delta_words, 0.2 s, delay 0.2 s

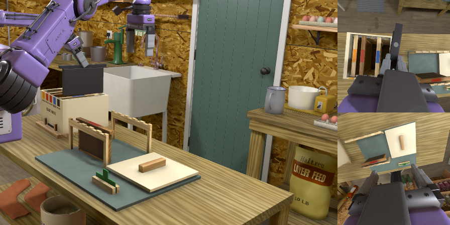R -92 162 1376, 0 100 0, 67 0 -74, 94. L -363 276 1764, 45 84 30, 56 -1 -83, 20. Base. Camera 1464, 1 26 96, 100 -5 0

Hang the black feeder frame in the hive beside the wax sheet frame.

R near 1 L left 11 up 1 away 29 tipaway 1 ccw 6 close 20 B500500500
